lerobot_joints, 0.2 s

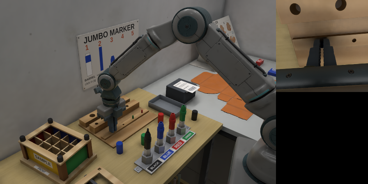R joints 11 47 12 89 -12 45 23, 631 -35 22, 0 0 -100, -30 -95 0, 5. Torso joints 511. Camera 204 667 652, 36 -79 -49, -91 -41 0
{"j1.pos": 11.5, "j2.pos": 46.9, "j3.pos": 11.8, "j4.pos": 89.2, "j5.pos": -12.0, "j6.pos": 45.3, "j7.pos": 22.8, "grip.pos": 5, "t1.pos": 511.2}

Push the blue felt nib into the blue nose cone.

{"j1.pos": 11.5, "j2.pos": 46.8, "j3.pos": 11.8, "j4.pos": 89.2, "j5.pos": -11.9, "j6.pos": 45.4, "j7.pos": 22.7, "grip.pos": 0, "t1.pos": 511.3}
